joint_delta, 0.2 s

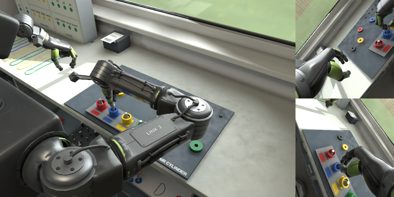R joints 83 18 -85 116 53 -79 64, 406 65 99, -1 -1 -100, 82 57 -1, 9, tips 15 34 124, 24 57 126, 7 57 125, -10 43 56, -22 42 51. L joints 77 86 -66 125 84 -65 21, 408 320 158, -1 0 -100, -94 34 1, 31, tips 15 -24 124, 24 -70 125, 6 -70 125, -10 -40 66, -21 -39 60. Torso joints 397. Base. Camera -62 -485 709, 59 48 -65, 61 -79 -2

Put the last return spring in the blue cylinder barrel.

R498498498493503502495491t501508498i499496499m499495498r500500500l501499500 Lt500500500m500500500r500500500l500500500 B500500500
